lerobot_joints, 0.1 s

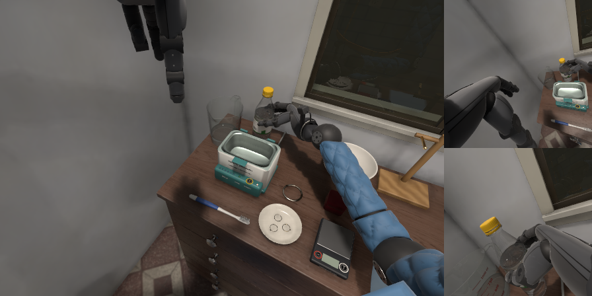R joints 23 22 0 85 41 -35 54, 670 -318 895, 58 70 -42, 77 -64 0, 55, tips 16 12 124, 27 83 125, 6 85 125, -16 81 121. L joints 134 11 -90 103 91 -90 92, 431 -33 1217, 0 0 -100, -100 0 0, 96, tips 17 13 122, 29 -106 123, 6 -107 125, -13 -41 67. Torso joints 356. Camera 137 -23 1360, 67 -18 -72, -26 -96 0
{"right_j1.pos": 23.0, "right_j2.pos": 22.0, "right_j3.pos": -0.5, "right_j4.pos": 85.2, "right_j5.pos": 41.4, "right_j6.pos": -34.6, "right_j7.pos": 54.0, "right_grip.pos": 58, "right_thumb_x.pos": 16.4, "right_thumb_y.pos": 11.6, "right_thumb_z.pos": 123.8, "right_index_x.pos": 26.8, "right_index_y.pos": 82.6, "right_index_z.pos": 124.7, "right_middle_x.pos": 5.6, "right_middle_y.pos": 84.6, "right_middle_z.pos": 124.5, "right_ring_x.pos": -15.6, "right_ring_y.pos": 80.7, "right_ring_z.pos": 121.0, "left_j1.pos": 133.6, "left_j2.pos": 11.1, "left_j3.pos": -89.8, "left_j4.pos": 102.8, "left_j5.pos": 91.4, "left_j6.pos": -90.2, "left_j7.pos": 91.7, "left_grip.pos": 100, "left_thumb_x.pos": 16.8, "left_thumb_y.pos": 13.0, "left_thumb_z.pos": 121.8, "left_index_x.pos": 29.1, "left_index_y.pos": -106.0, "left_index_z.pos": 123.5, "left_middle_x.pos": 5.6, "left_middle_y.pos": -106.9, "left_middle_z.pos": 124.6, "left_ring_x.pos": -13.1, "left_ring_y.pos": -40.5, "left_ring_z.pos": 66.8, "t1.pos": 355.9}

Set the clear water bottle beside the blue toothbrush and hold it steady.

{"right_j1.pos": 23.7, "right_j2.pos": 22.1, "right_j3.pos": 0.7, "right_j4.pos": 88.8, "right_j5.pos": 39.3, "right_j6.pos": -38.4, "right_j7.pos": 56.6, "right_grip.pos": 42, "right_thumb_x.pos": 21.4, "right_thumb_y.pos": 59.5, "right_thumb_z.pos": 108.1, "right_index_x.pos": 24.9, "right_index_y.pos": 53.2, "right_index_z.pos": 118.7, "right_middle_x.pos": 5.6, "right_middle_y.pos": 67.3, "right_middle_z.pos": 121.3, "right_ring_x.pos": -14.7, "right_ring_y.pos": 73.3, "right_ring_z.pos": 120.1, "left_j1.pos": 133.6, "left_j2.pos": 11.1, "left_j3.pos": -89.8, "left_j4.pos": 103.0, "left_j5.pos": 91.4, "left_j6.pos": -90.2, "left_j7.pos": 91.8, "left_grip.pos": 100, "left_thumb_x.pos": 16.9, "left_thumb_y.pos": 12.6, "left_thumb_z.pos": 122.0, "left_index_x.pos": 29.1, "left_index_y.pos": -106.0, "left_index_z.pos": 123.5, "left_middle_x.pos": 5.6, "left_middle_y.pos": -106.9, "left_middle_z.pos": 124.6, "left_ring_x.pos": -12.9, "left_ring_y.pos": -40.5, "left_ring_z.pos": 66.7, "t1.pos": 356.1}
